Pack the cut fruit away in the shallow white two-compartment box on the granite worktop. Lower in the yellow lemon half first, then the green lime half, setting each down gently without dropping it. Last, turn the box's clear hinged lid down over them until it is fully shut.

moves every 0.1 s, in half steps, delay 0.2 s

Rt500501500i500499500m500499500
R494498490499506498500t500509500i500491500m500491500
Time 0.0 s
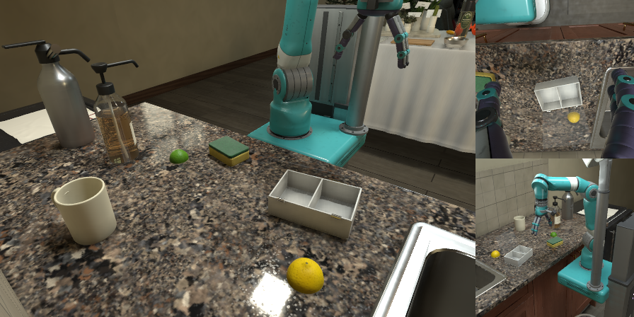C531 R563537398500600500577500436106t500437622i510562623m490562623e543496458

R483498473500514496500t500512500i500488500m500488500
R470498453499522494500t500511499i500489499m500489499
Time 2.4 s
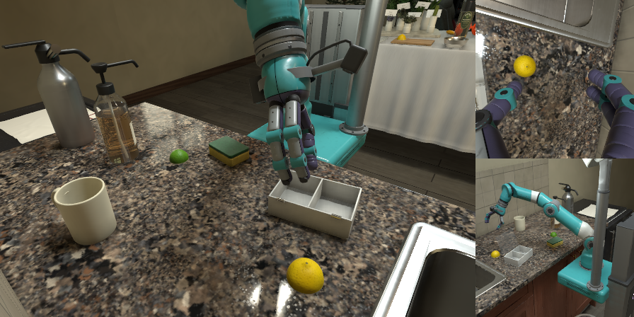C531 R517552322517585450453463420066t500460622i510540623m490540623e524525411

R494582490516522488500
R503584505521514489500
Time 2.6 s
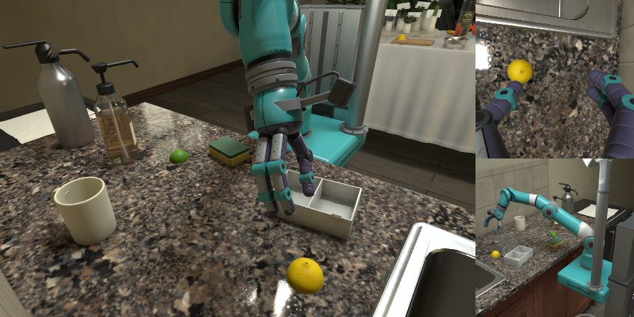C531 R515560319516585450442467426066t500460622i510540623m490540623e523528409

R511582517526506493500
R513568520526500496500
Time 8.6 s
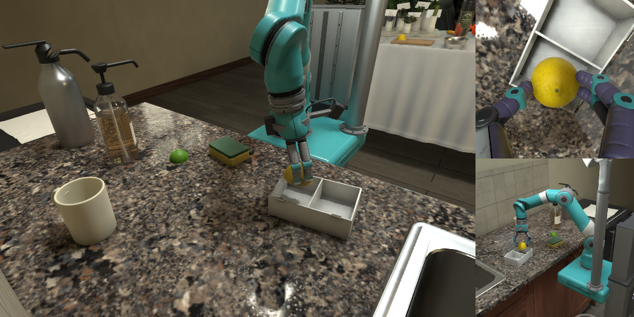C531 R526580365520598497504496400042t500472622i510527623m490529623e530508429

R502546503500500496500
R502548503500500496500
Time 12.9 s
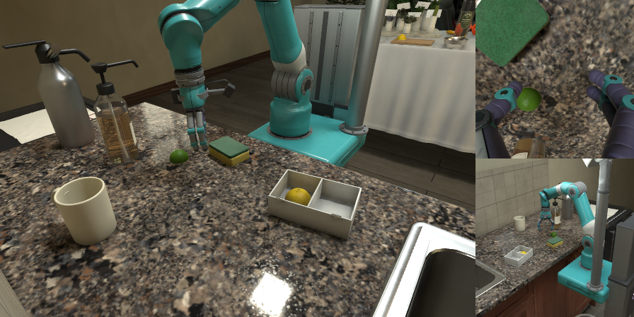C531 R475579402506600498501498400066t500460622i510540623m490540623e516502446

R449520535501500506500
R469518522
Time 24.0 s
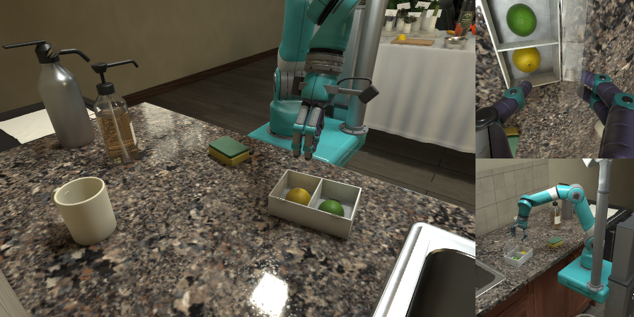C531 R529567362484594470454466418046t500469622i510530623m490529624e539500443

R513552525487500506500
R509546518493500504500
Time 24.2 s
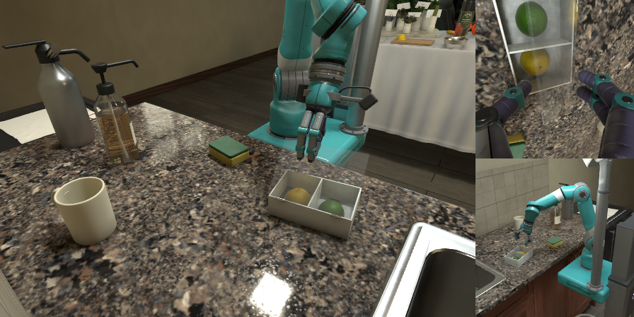C531 R532573367480591464456459420046t500469622i510530623m490529624e540498449

R507538512495500503500
R505532508495500503500
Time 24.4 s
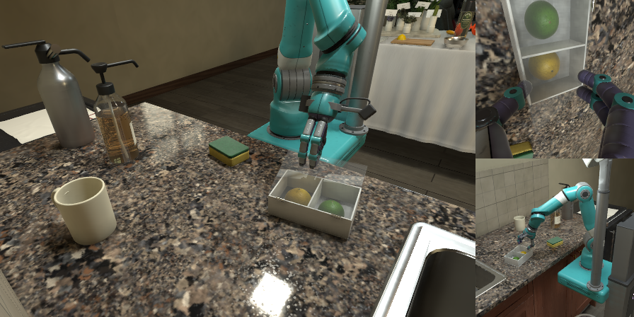C531 R533578370477588459457453423046t500469622i510530623m490529624e541497451

R503524505
R500514500
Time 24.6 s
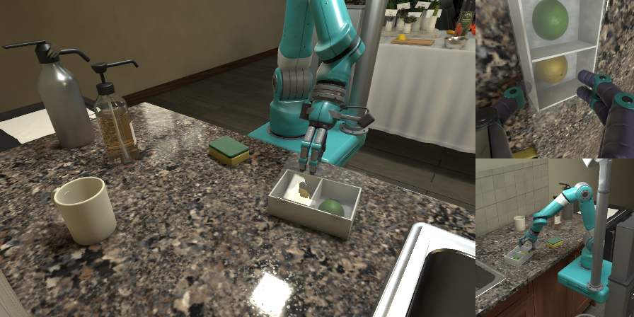C531 R534582371476587457458451424046t500469622i510530623m490529624e541498450

R497510499
R500508500
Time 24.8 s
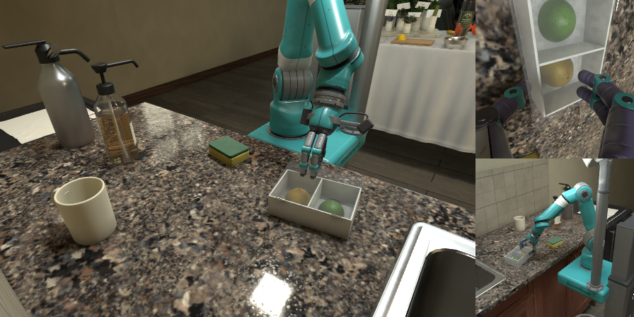C531 R534585372476586456458450424046t500469622i510530623m490529624e542498449

R500508500
R500508500
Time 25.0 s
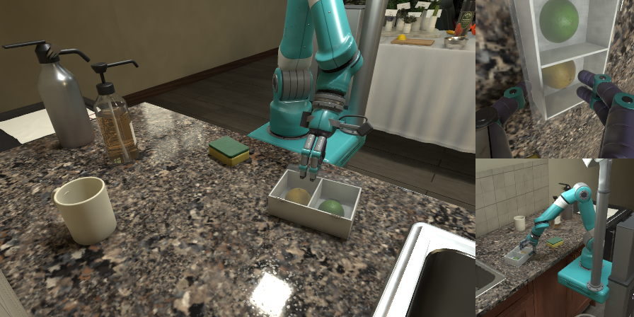C531 R534586371476587456458450424046t500469622i510530623m490529624e542498449

hold
R500502500
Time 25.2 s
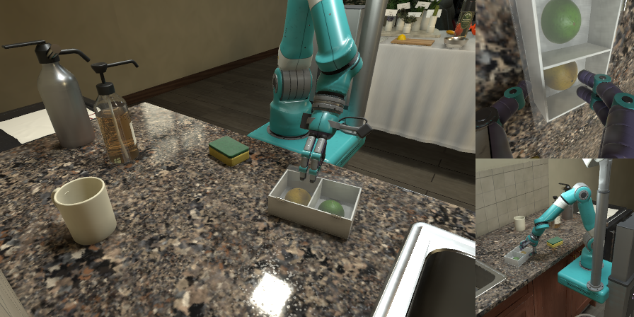C531 R534587371476587456458450424046t500469622i510530623m490529624e542498448

hold
hold
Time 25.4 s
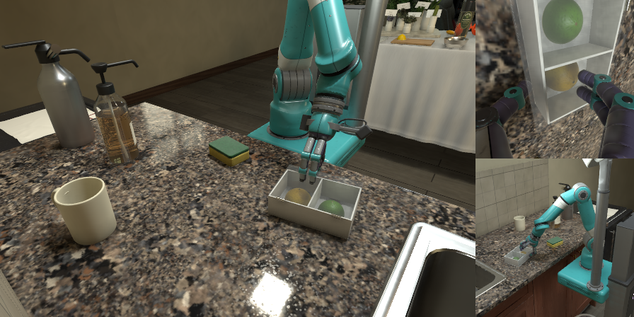C531 R534588371476587456458450424046t500469622i510530623m490529624e542498448

R508500516502500499500t500496500i500504500m500504500
R516496530505500497500t500488500i500512500m500513500
R516476530508500495500t500486500i500514500m500514500
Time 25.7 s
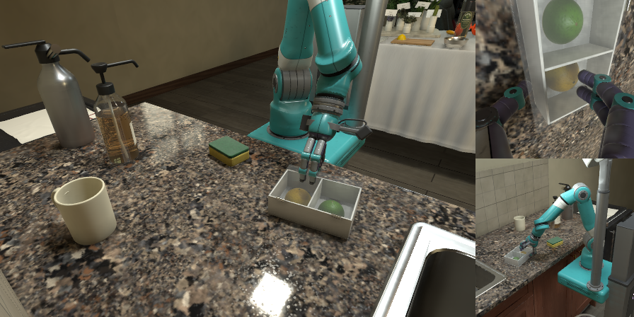C531 R534588371476587456458450424046t500469622i510530623m490529624e542498448

R511454521512500493500
R506434513514500491500
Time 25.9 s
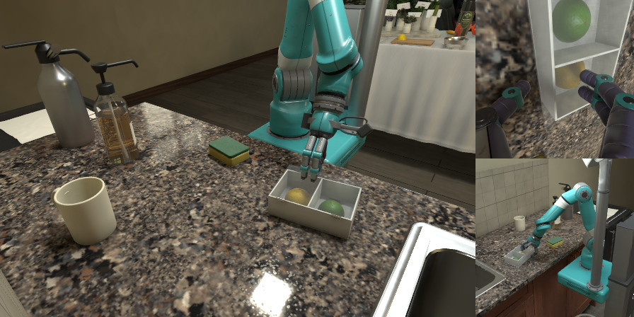C531 R536588375476587458458451424054t500465623i510534624m490533624e542498450

R504420507518500491500
R502416503518500491500
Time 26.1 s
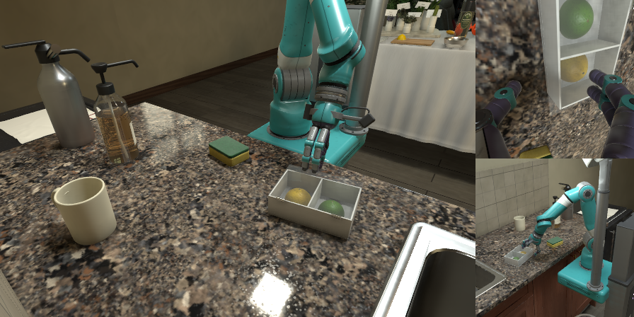C531 R537583377479590461456456422071t500457623i510542624m490542624e541497454

R501422502515500490500
R501440502512500493500
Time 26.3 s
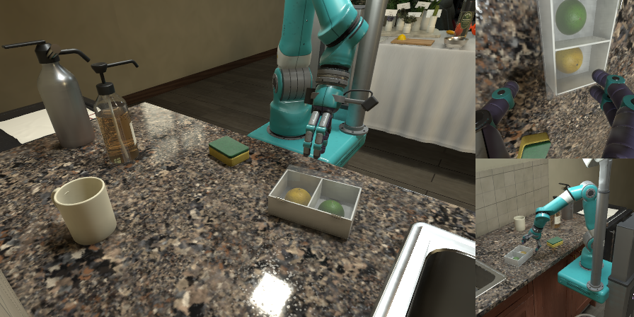C531 R538574378481592467455462419074t500455622i510544623m490543624e541496457

R501460502510500496500
R500480500
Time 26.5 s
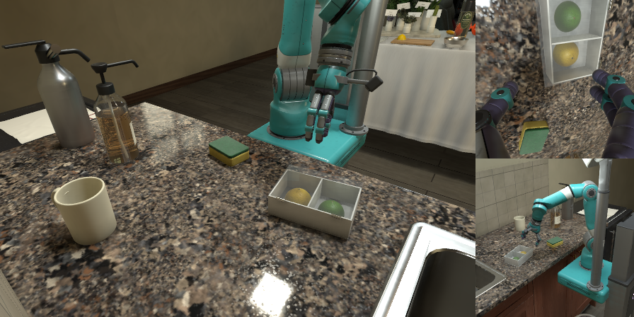C531 R538566379485595472454468417075t500455622i510544623m490544624e540496458

hold
R500500500
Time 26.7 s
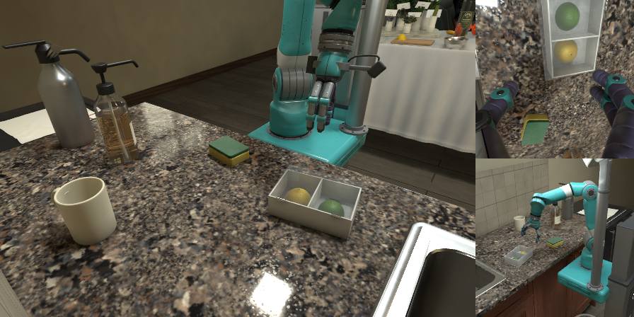C531 R538561379487596475454472416075t500455622i510544623m490544624e540496458

hold
hold
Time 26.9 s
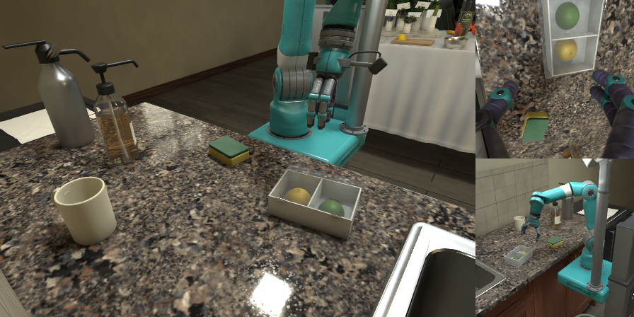C531 R538560379487596476454472416075t500455622i510544623m490544624e540496458

hold
hold
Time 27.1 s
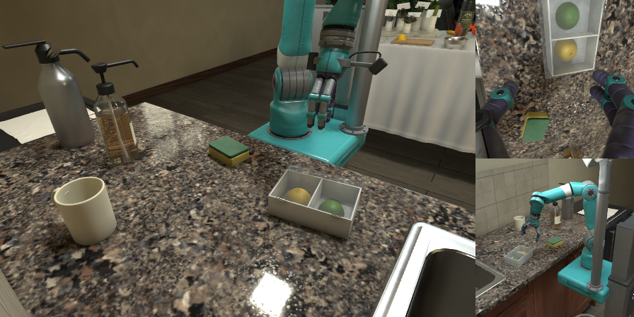C531 R539560379486596476454472416075t500455622i510544623m490544624e540496457

hold
hold
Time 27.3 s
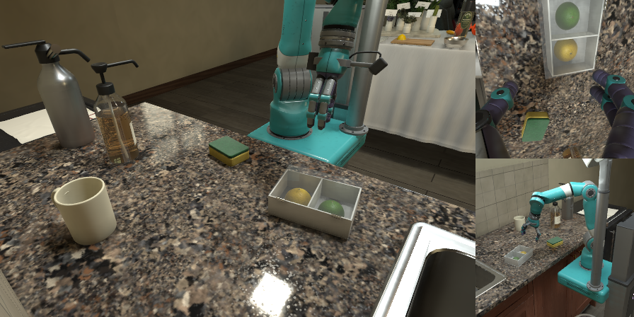C531 R539560379486596476454472416075t500455622i510544623m490544624e540496457

hold
hold
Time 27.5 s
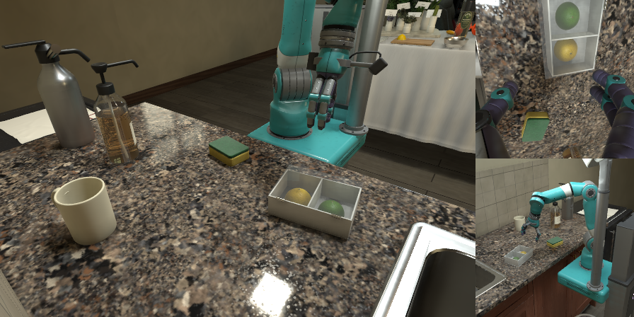C531 R539560379486596476454472416075t500455622i510544623m490544624e540496457

done
